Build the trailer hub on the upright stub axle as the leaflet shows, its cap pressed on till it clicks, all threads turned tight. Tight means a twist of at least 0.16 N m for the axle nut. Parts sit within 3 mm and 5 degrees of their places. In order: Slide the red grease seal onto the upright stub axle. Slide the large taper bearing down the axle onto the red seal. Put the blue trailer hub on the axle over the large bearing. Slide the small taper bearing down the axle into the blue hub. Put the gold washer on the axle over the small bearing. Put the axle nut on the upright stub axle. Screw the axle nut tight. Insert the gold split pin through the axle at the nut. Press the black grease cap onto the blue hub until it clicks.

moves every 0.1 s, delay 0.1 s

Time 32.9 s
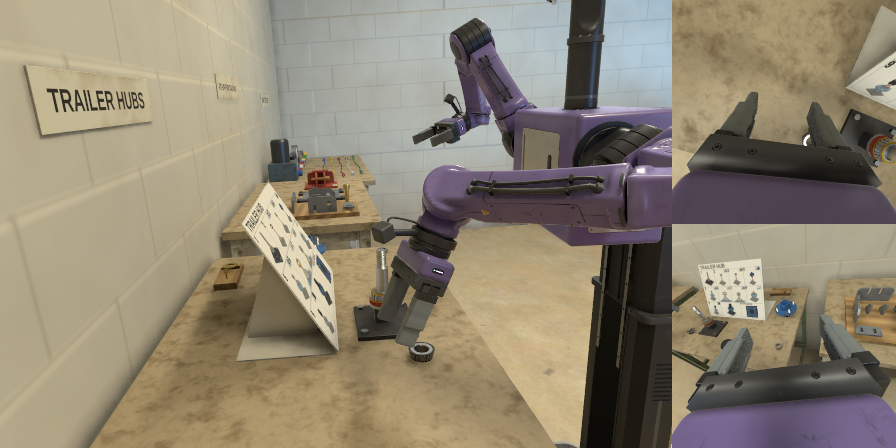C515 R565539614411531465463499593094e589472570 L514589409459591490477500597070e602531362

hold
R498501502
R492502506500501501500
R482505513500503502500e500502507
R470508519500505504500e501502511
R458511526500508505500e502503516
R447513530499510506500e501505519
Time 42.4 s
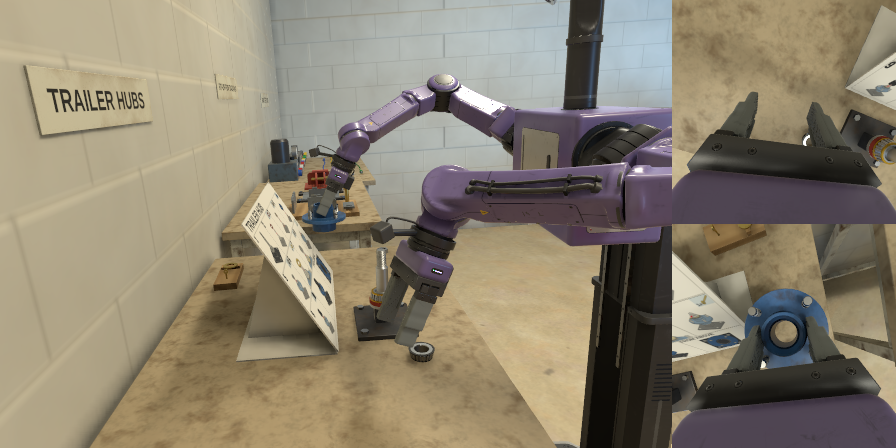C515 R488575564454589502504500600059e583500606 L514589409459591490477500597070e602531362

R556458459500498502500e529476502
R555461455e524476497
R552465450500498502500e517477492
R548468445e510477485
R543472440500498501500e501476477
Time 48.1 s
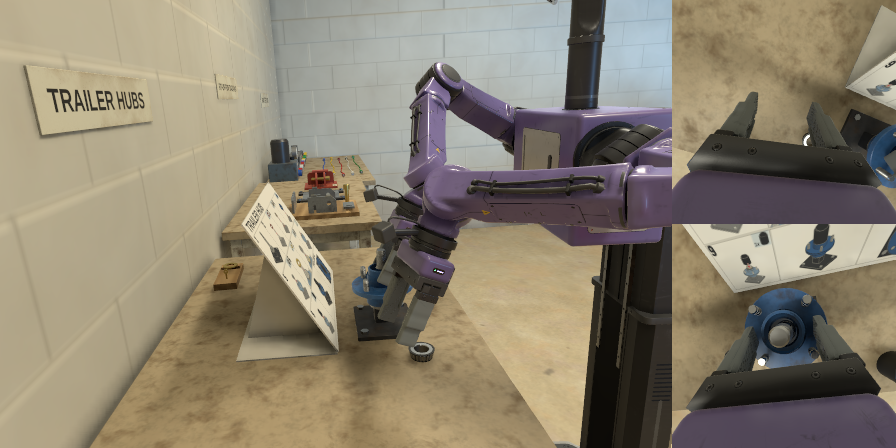C515 R515591469455589498497500600077e561499539 L514589409459591490477500597070e602531362

hold
hold
hold
hold
R499500500
R499500500
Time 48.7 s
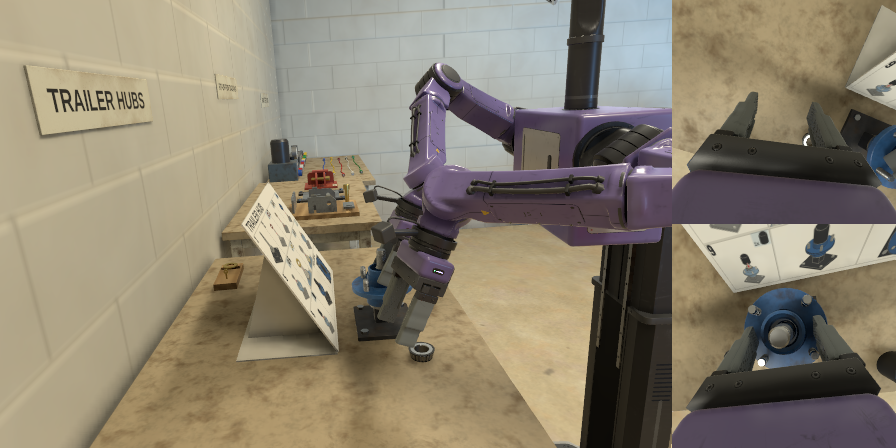C515 R515591469455589498497500600077e561499539 L514589409459591490477500597070e602531362

R499500500
hold
hold
R504492500 L504502507500502500500
R508482501 L508505514500505500500
R513468502e512478508 L512508522500511499500
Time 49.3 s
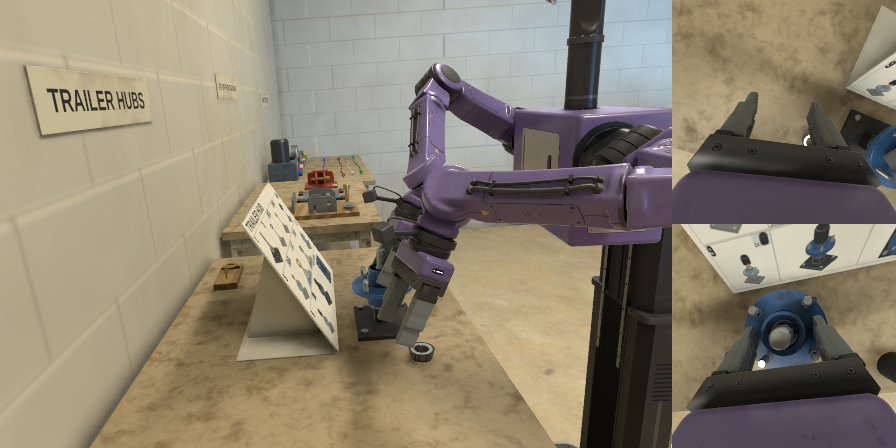C515 R515590469455589498497500600077e562498540 L515590409459591491478500597070e602531362

R516458506500499500500 L515509526500516499500
R513453516500496500500 L516509529500520498500
R507454528500493499500 L516510529500522498497
R498467542500490499500 L515510529500523498500
R491483552500488498500 L515510529500523498500
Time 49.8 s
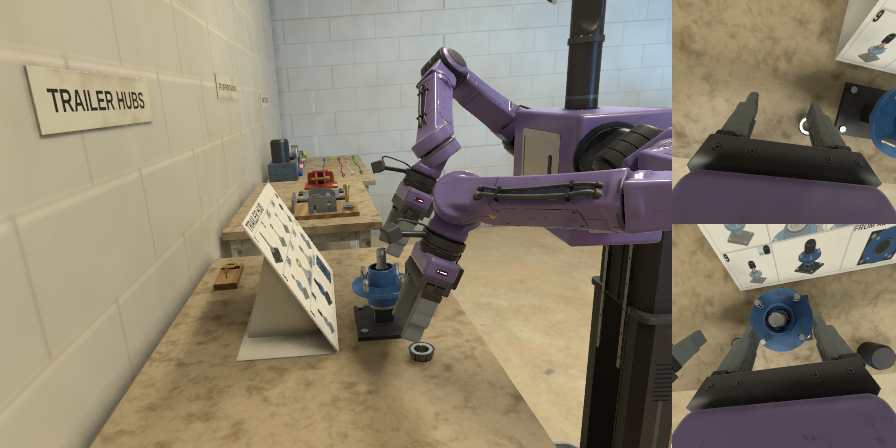C515 R520574475455589496492500600077e567488552 L521593420460592500502500600067e602531362

R487504557501486498500 L515511528500523498500
R486520556501485498500 L515512527500522498500
R487533554501485498500 L514514526500519498500
R488539551501486498500e498518543 L513515525500515499500
R489538548501489499500 L510515520500510499500
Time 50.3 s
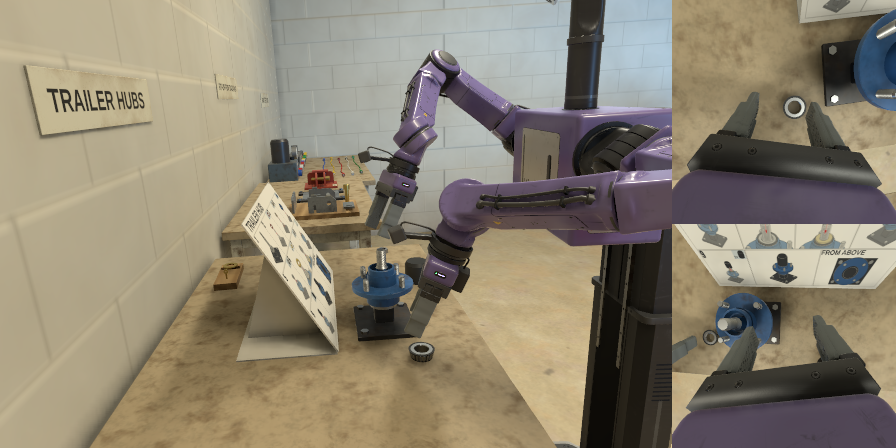C515 R515578497459590488472500596077e567492575 L527598431464593512532500595067e599529363

R491533543500493499500 L506512514
R494524534 L503508506
R497515524500499500500
R499507513 L500501500
hold
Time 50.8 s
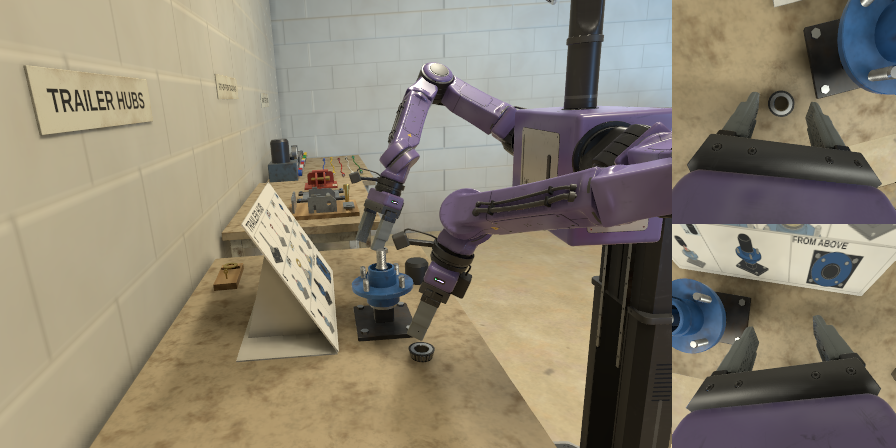C515 R512589512461591484464501593077e568496585 L529602436466593514538500592067e596526364

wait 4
R500500500
hold
hold
L499507500
L497515501
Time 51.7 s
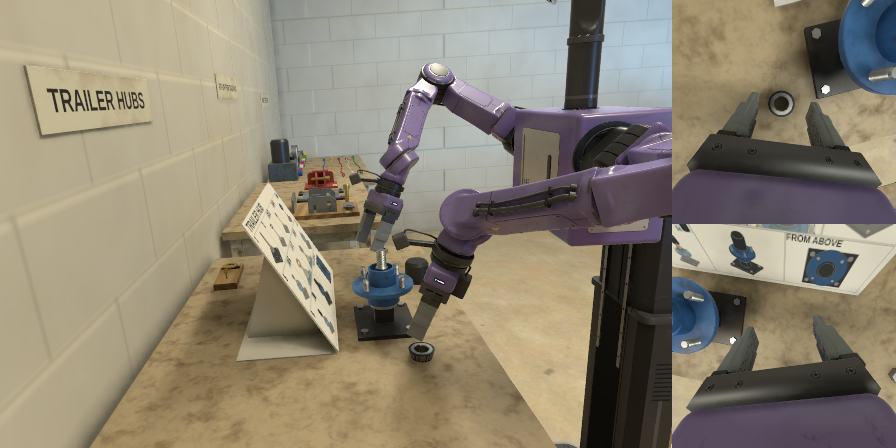C515 R512589513461591485464500593077e568496585 L529603436465593514538500593067e595526364

L496523501
L495526502
L496523502
L497517501
L499509501
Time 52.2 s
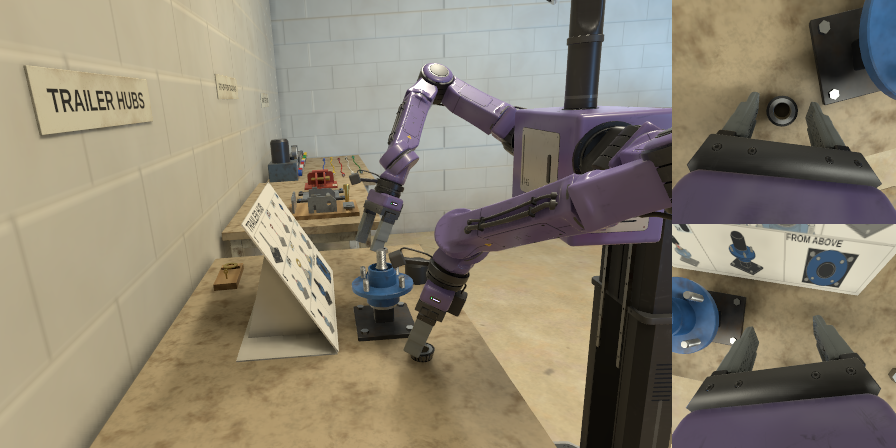C515 R512590513461591485464500593077e568496585 L527612436466593514538500593067e589524367

L500504500
hold
hold
L500500500500500500467
hold
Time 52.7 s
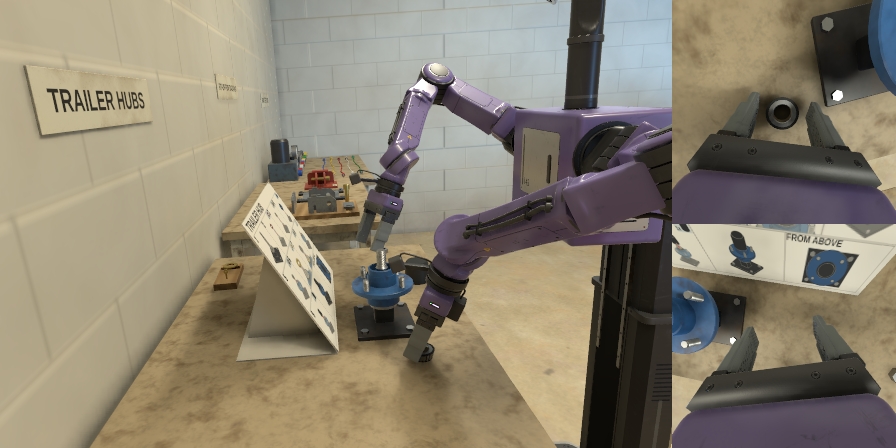C515 R512589513461591485464500593077e568496585 L527613436465593514538500593047e588524367

hold
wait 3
L501491500
L502481500
L501464504
L500450509
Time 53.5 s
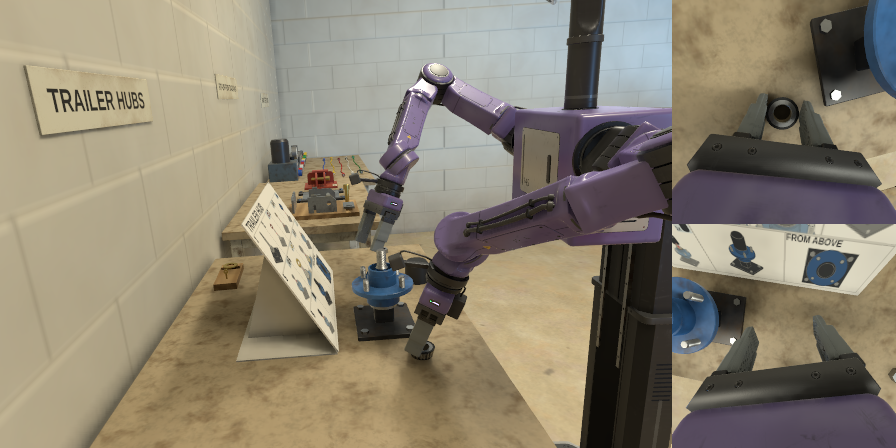C515 R512590513461591485464500593077e568496585 L527610436466593514538500593046e591524366

L497441516500499500500
L493439521
L490440526
L487442530500499500500
L485445535
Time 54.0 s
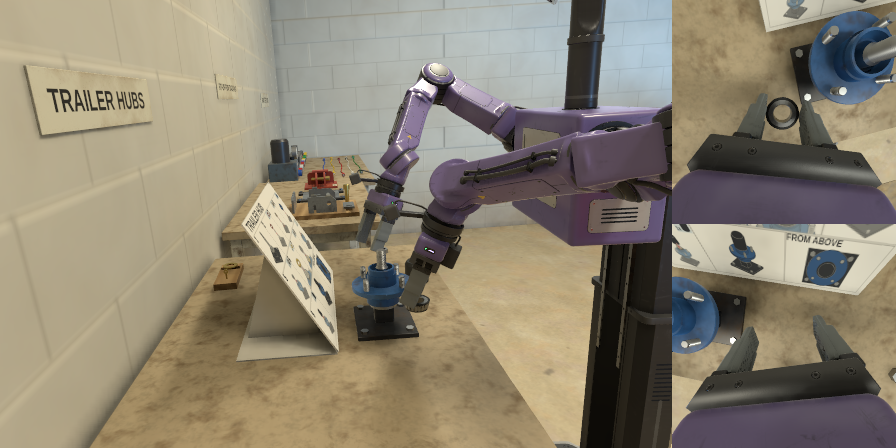C515 R512589513461591485464500593077e568496585 L525586444465593514537500593046e588513369

L484450539500499500500
L481458545
L479468549
L480483547
L482495541
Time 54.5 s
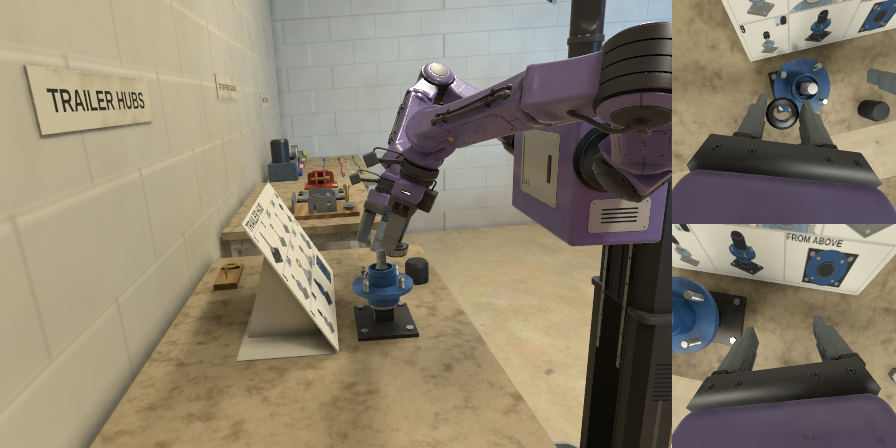C515 R512589513461591485464500593077e568496585 L517568461465593513536500593046e576499384

L487505528
L492508516
hold
L499504502
L500501500
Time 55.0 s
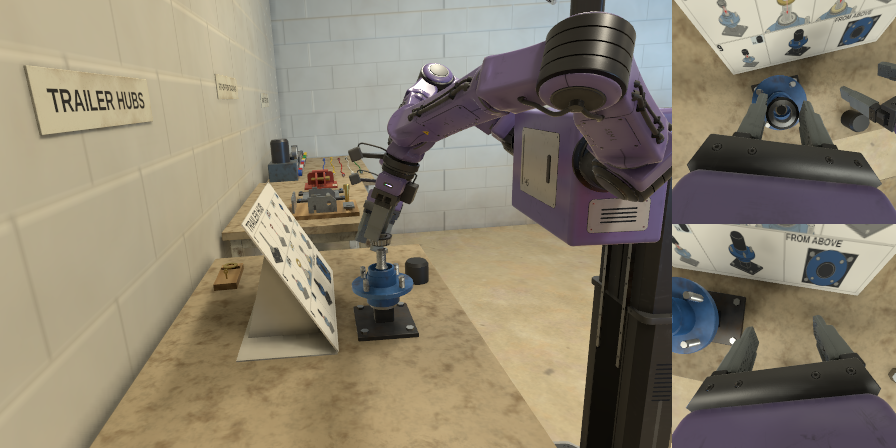C515 R512589513461591485464500593077e568496585 L513569470465593513536500593046e570498391

hold
L500499500500499500500
hold
hold
hold
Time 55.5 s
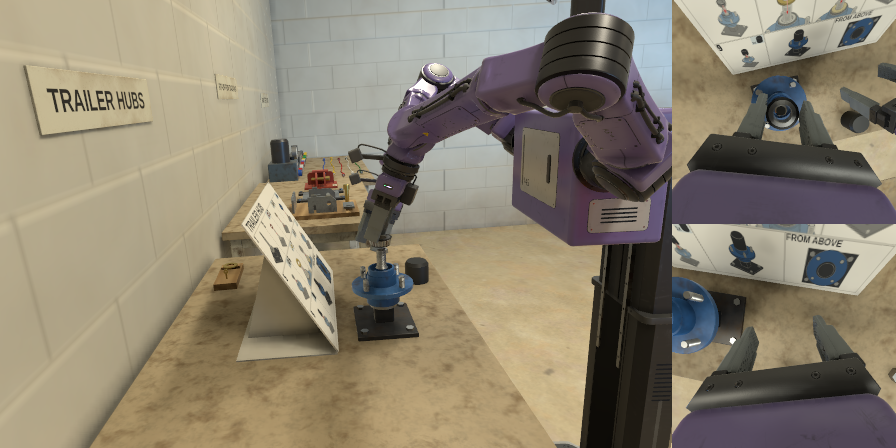C515 R512589513461591485464500593077e568496585 L513569471465593513535500594046e570497391

hold
L501508499
L501516499500501501500
L501526499
L500530499
L500529500
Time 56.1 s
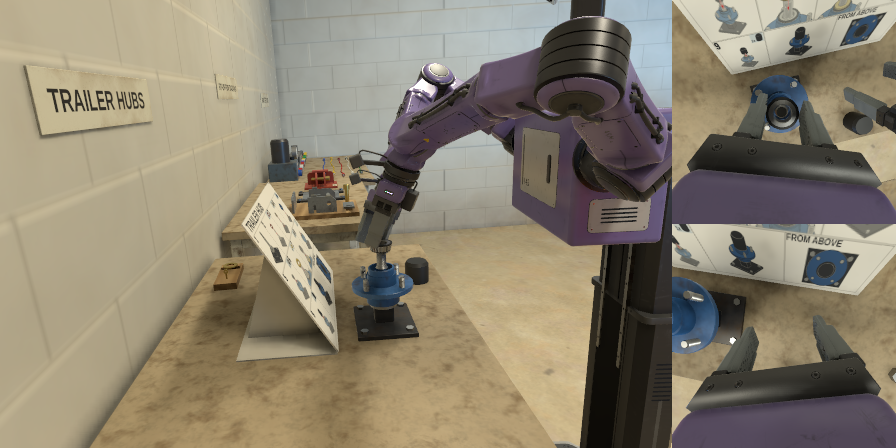C515 R512589513461591485464500593077e568496585 L513575470465593513536500593046e568500391

L501524500
L501518500
L501514500
hold
L501508500
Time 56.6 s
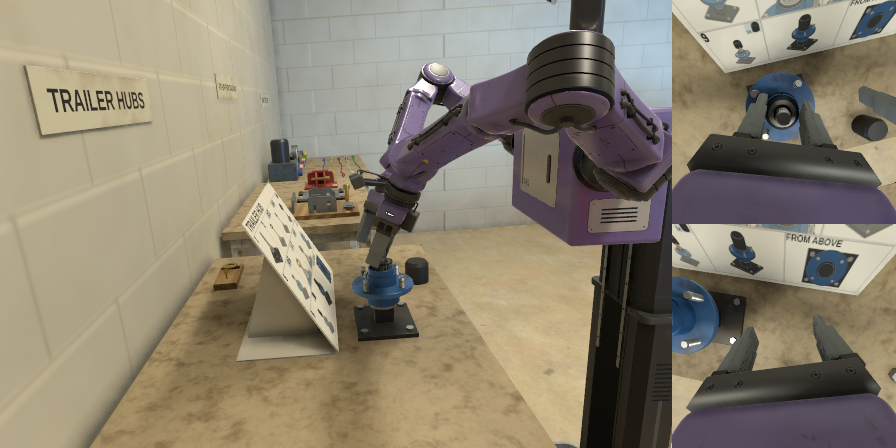C515 R512589513460591485464500593077e568496585 L513583470464592514536500593046e566502392

hold
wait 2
L500496499
L500486499
L500471499
L500458500
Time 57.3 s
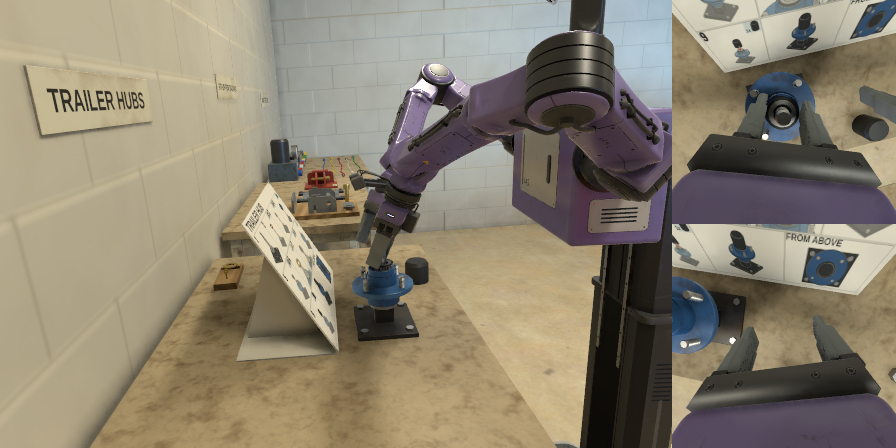C515 R511590513461591485464500593077e568496585 L513583470465593513536500593046e567501392

L502457500
L502472501
L499486501
L498495500
hold
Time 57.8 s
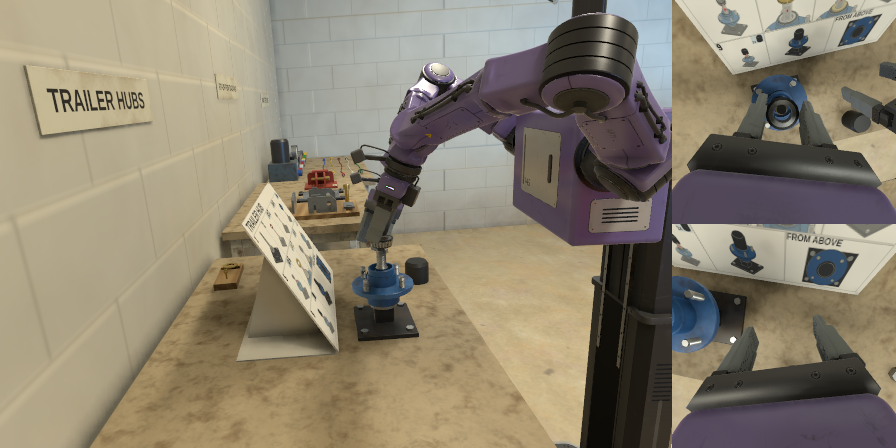C515 R512589513461591485464500593077e568496585 L513570470464592513536500593046e570498391

hold
hold
hold
hold
hold
